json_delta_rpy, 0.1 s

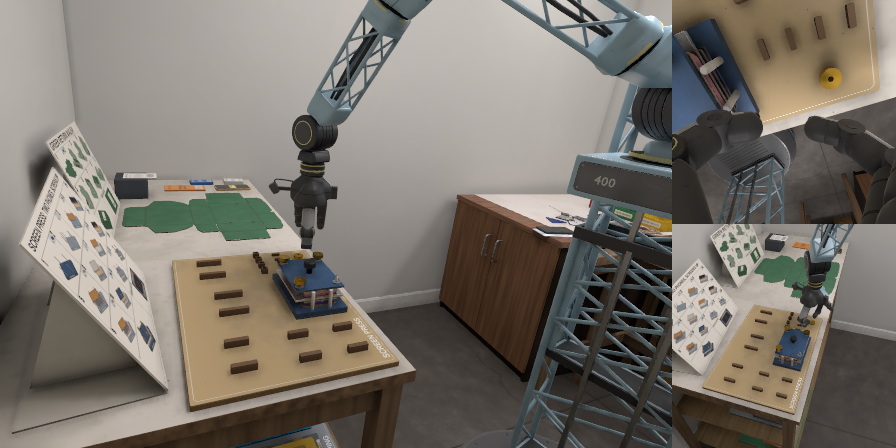R 483 -569 85, 0 0 -100, -58 -82 0, 35, tips 0 -30 158, 30 120 161, 0 28 160, -30 118 163. Camera 1022 241 472, -58 -75 -32, -81 58 9

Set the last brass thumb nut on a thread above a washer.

{"arm": {"position": {"x": -3.0, "y": -14.6, "z": -12.6}, "rotation": {"roll": -0.2, "pitch": -0.5, "yaw": -3.7}}}
